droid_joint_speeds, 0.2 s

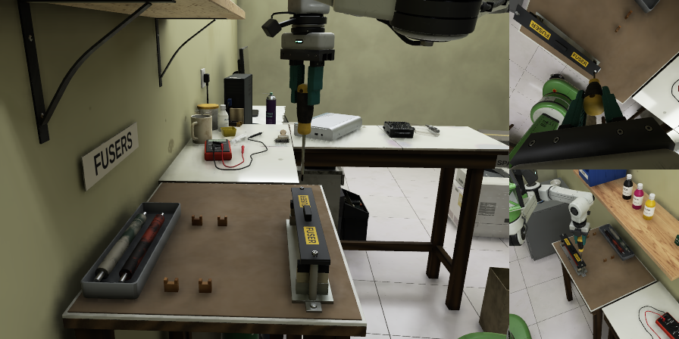R joints -65 81 83 126 -87 -101 70, 657 22 276, 0 0 -100, 76 -65 0, 31. Torso joints 423. Base. Camera 698 876 398, 7 -95 -31, -100 -7 0

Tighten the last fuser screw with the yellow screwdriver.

[-0.28, -0.02, -0.10, -0.02, -0.04, -0.08, -0.92, 0.77, -0.001, 0.000, 0.000, 0.00]
